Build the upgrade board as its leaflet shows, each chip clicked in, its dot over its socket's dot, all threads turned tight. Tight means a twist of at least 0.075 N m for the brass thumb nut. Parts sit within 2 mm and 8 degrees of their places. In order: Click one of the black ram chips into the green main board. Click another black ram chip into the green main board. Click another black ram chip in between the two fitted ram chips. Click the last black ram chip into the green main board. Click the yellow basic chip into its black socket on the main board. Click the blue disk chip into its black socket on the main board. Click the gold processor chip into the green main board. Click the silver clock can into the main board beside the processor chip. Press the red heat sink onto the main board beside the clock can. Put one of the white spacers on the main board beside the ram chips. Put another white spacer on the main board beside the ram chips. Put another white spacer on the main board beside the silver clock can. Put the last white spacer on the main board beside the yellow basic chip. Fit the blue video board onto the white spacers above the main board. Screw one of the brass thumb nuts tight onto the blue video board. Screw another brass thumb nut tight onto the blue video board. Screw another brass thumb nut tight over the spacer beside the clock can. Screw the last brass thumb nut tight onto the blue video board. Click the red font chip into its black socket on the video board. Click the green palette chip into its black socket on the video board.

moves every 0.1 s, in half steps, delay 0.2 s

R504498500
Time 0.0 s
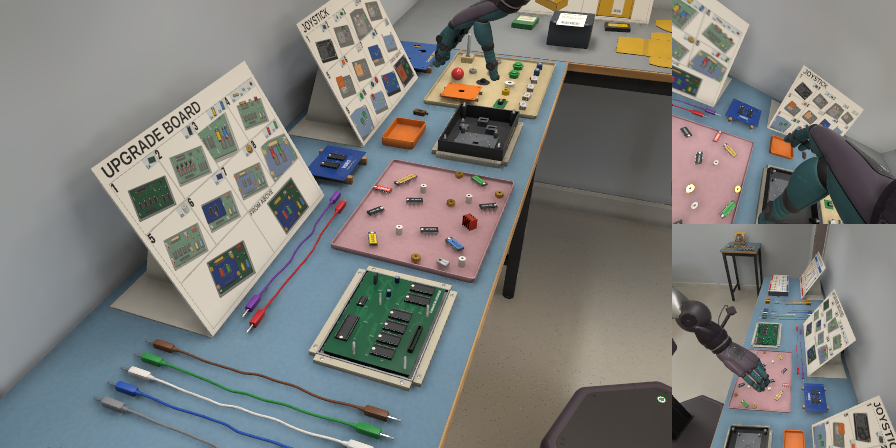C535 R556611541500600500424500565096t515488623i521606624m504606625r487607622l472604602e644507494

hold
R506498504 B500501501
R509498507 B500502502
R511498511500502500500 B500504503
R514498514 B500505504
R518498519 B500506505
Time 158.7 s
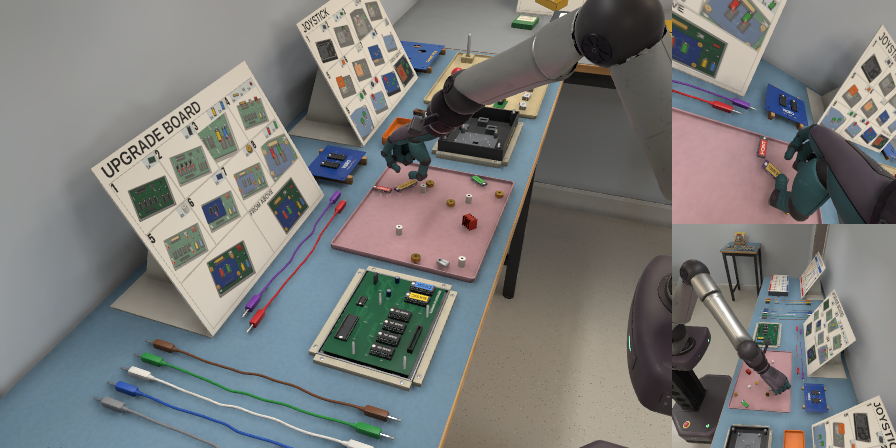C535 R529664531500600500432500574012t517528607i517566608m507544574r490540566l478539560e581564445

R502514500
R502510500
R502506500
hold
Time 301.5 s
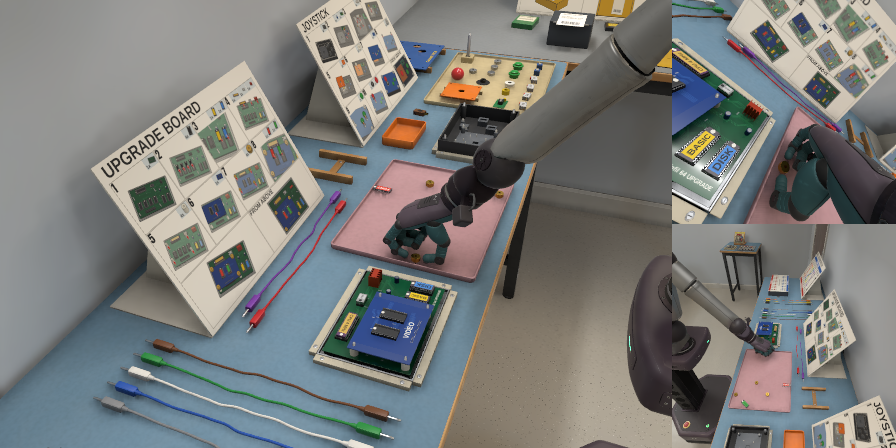C535 R529671473499600501407499538010t517529606i517565608m506543574r490540566l479539560e607551443

Ri500495500
Rt500499500
Rt500499499i500499499
Rt501502498i501498498m500500497r500500498l500500498
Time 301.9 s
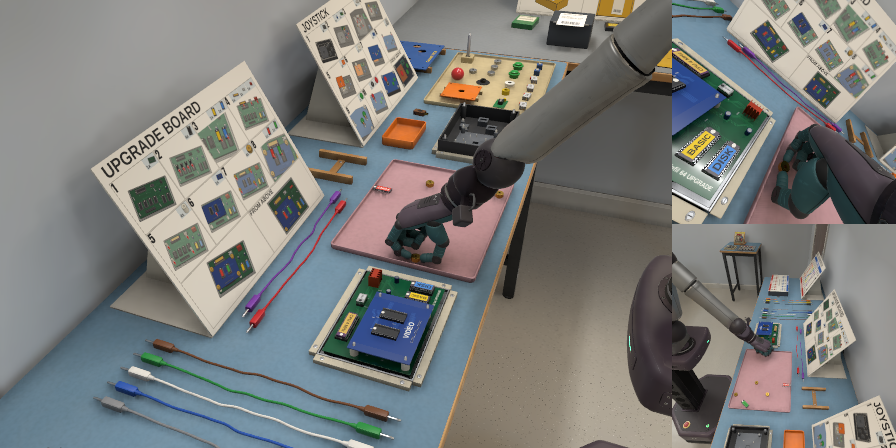C535 R529671473499600501407499538005t517531607i518560608m506543574r490540566l479539560e607551443

Rt501504498i501498498r500500497
Rt501505498i501496498m500500497l501500497
Rt500504499m500500497r500500497
Ri500495498m500500497r500500497l501501497
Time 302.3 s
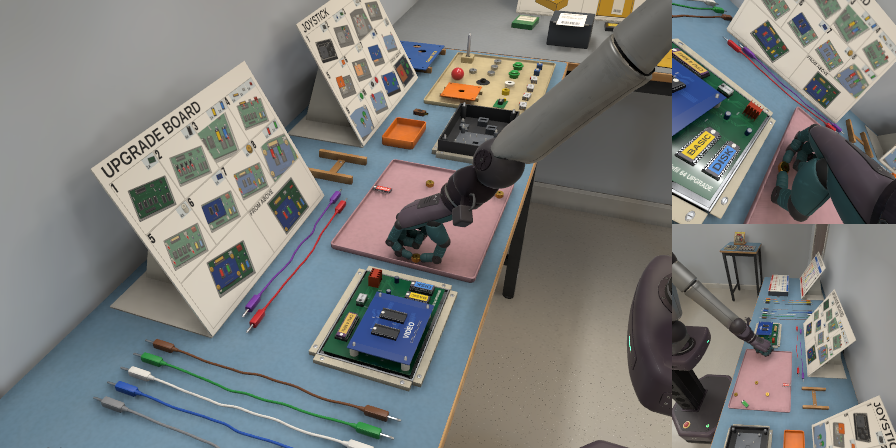C535 R529671473499600500407499538004t518533605i519560607m506543572r490540564l479539558e607551443

Rm500500497
Rm500500497r500500497l500500498
R502498502m500500497r500500497l500500498
R502490502
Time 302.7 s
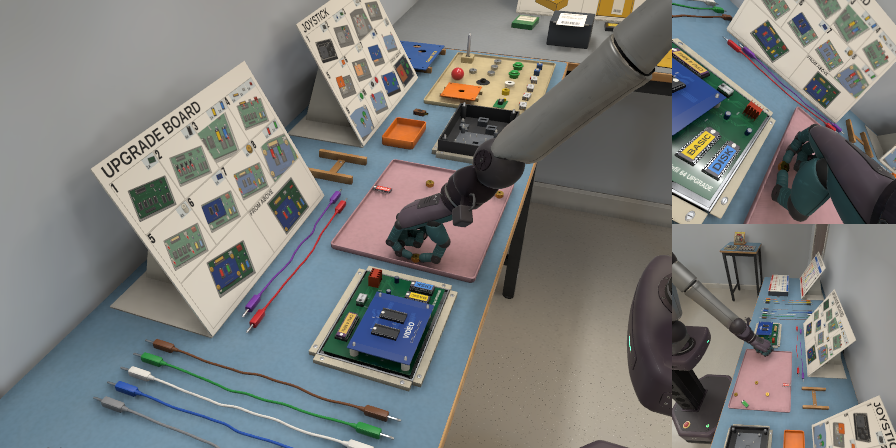C535 R529671473499600500407499538003t518533606i518559608m506543568r490540561l479540555e607551443

R502480500i501495498m500500497r500501498l500501498
R502462492
R499446480
R495438456m500501499r499501499l500501499
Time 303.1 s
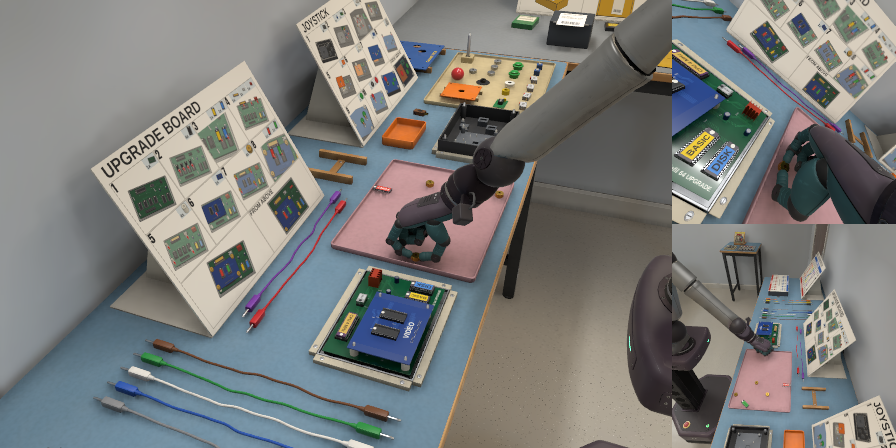C535 R529669473499600500407499538003t518533606i518559608m506544565r491540558l479540553e608550440

R492436434e541490425
R488444411e546492435
R487452393m500501499r500501499l500501499e545494447
R484464379e537496454
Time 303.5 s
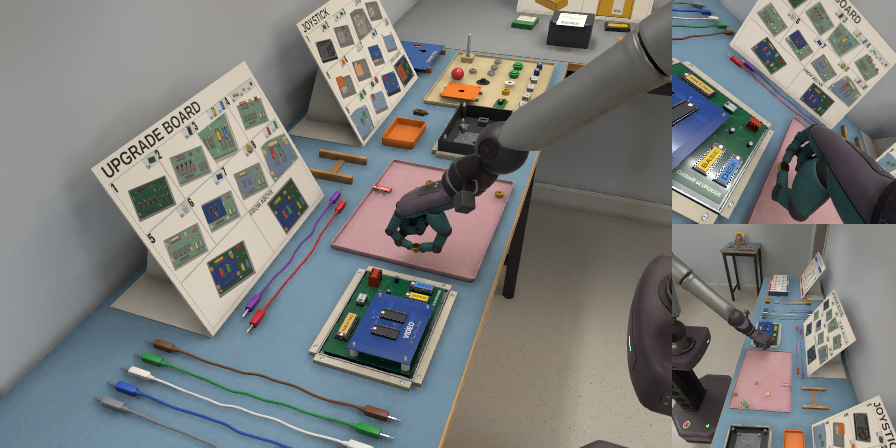C535 R527659464499600501407499538004t518533606i518559608m506544563r490541557l478541552e614548428

R482474373e527500454
R480482369
R480488369
R480496367
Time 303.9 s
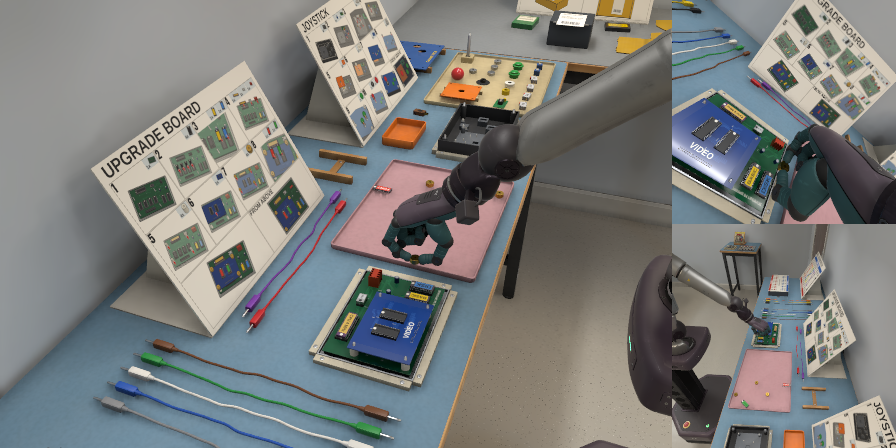C535 R524654444500600501407499538004t518533606i518559608m506545562r490542556l478542551e619548420

R482504369
R484514377
R485522389
R491530414
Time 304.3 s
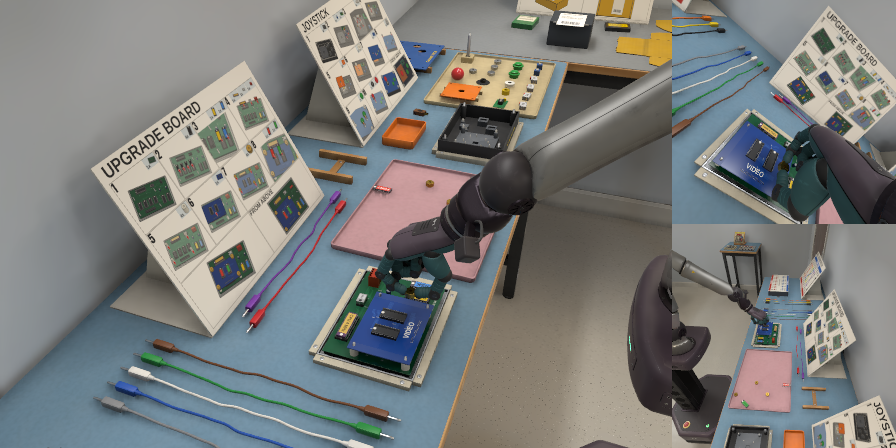C535 R521654425499600501407499538004t518533606i518559608m506545562r490542556l478542551e619550409

R494534442498500500500
R496532468
R499524486
R500516496
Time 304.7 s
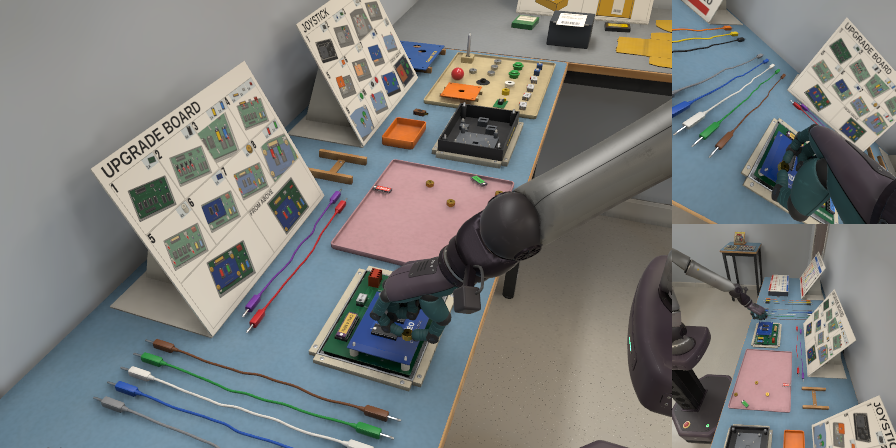C535 R519659411499600500407499538004t518533606i518559608m506545562r490542556l478542551e616554400

hold
R502502502
hold
hold
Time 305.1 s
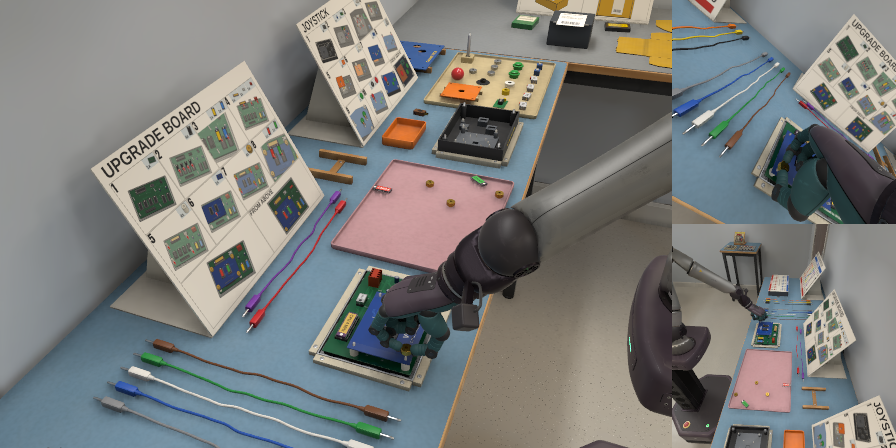C535 R519662410500600500407500538004t518533606i518559608m506545562r490542556l478542551e615555399

hold
R502500502
R502502502500500498500
R502504502
R500504502
R502504500
hold
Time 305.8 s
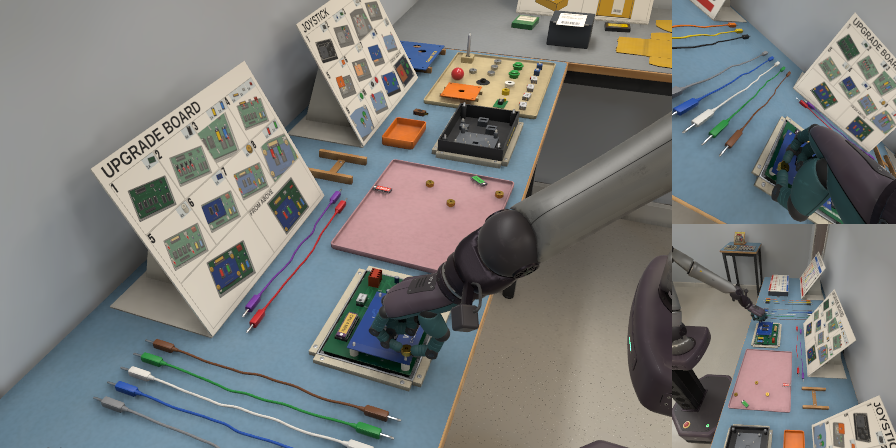C535 R519662411500600500407500538004t518533606i518559608m506545562r490542556l478542551e614555399

R502502500
R502502502
R502504502
R502504502
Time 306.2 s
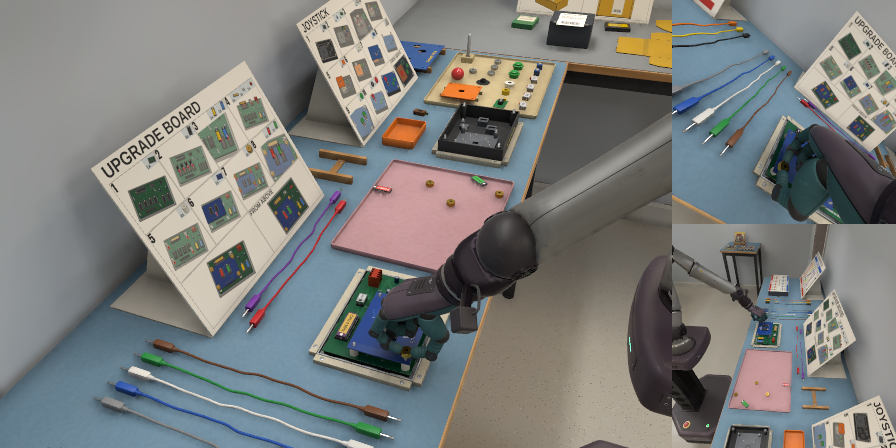C535 R519663410500600500407500538004t518533606i518559608m506545562r490542556l478542551e614555398

R502504502
hold
Rt499503499i501493497r500501499
hold
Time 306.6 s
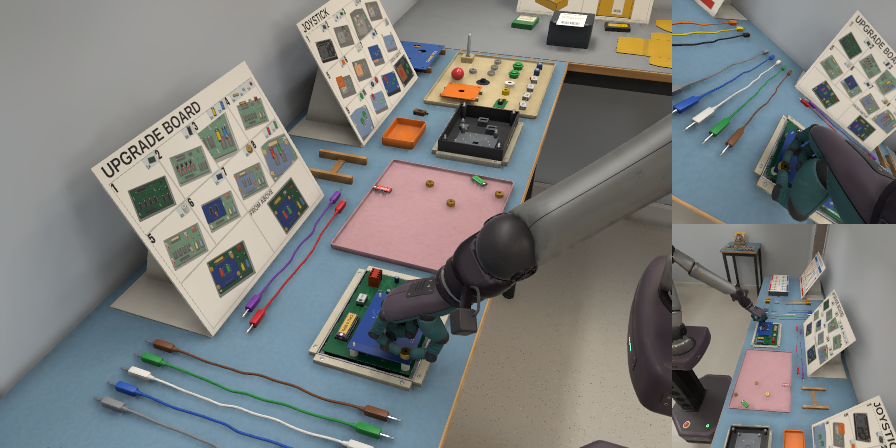C535 R519664410500600500407500538004t518534606i518560608m506545562r490542556l478542551e613555398

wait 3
Rt500505498i502492496
Rt500506498
R504500500500508500500i502491495
R504500500500530500500
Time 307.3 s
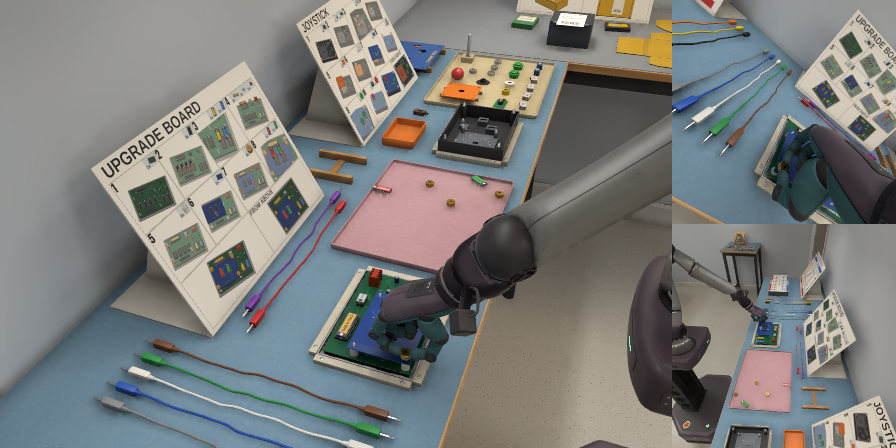C535 R519664411500600500407500538004t517533606i519559608m506545562r490543556l478542551e613555398

R504500500500560500500
R506500500500594500500
R506498498500620500500
R506498498502636502500
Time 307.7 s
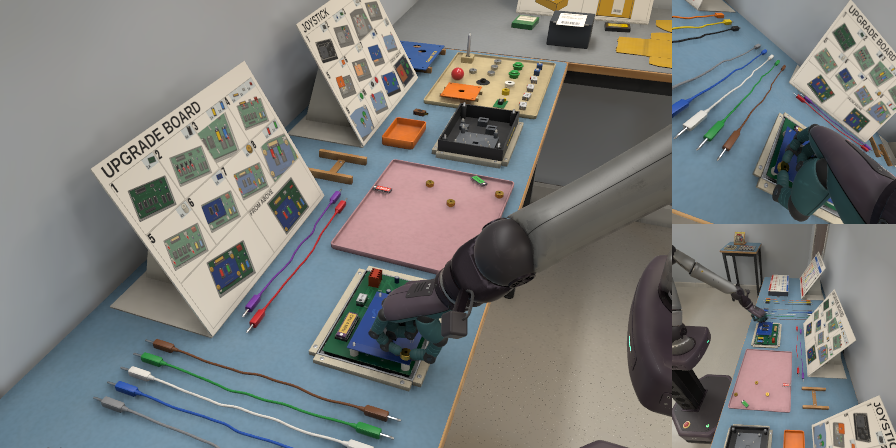C535 R519664411501600500421501561004t517533606i519559608m506545562r490543556l478542551e614560388

R506498496502636502500t500504498i500495497
R504498496502620500500t500501499i500499499
R504498498500586500500t500498500i500501500
R504500500500528498500t500496500i500503500
